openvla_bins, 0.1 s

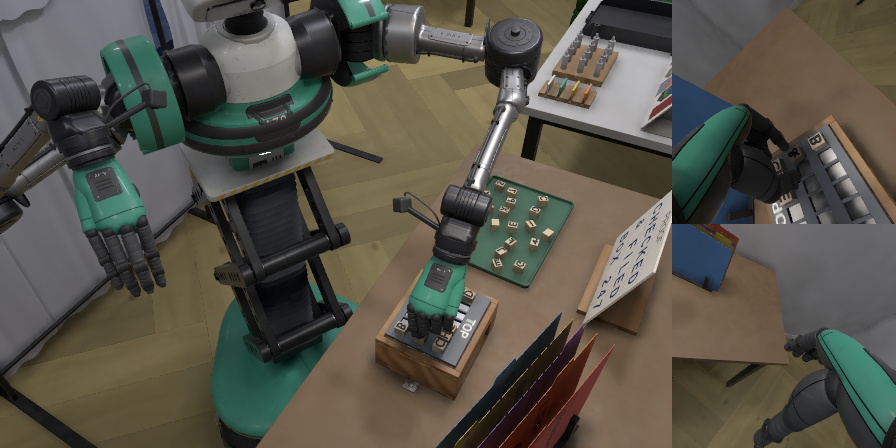R -262 39 822, 5 72 69, 48 59 -65, 96, tips 15 -12 123, 21 106 124, 4 106 125, -13 107 122, -28 104 102. L 150 167 1012, 9 67 74, 51 -67 54, 15, tips 15 -26 124, 16 -68 125, 6 -44 70, -10 -40 63, -22 -40 56. Base. Camera 954, -5 -71 -70

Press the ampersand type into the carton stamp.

128 128 128 128 128 128 255 128 128 128 128 128 128 128 128 128 128 128 128 128 128 128 128 130 131 128 128 128 39 128 128 128 128 128 128 128 128 128 128 128 129 128 128 128 128 128 128
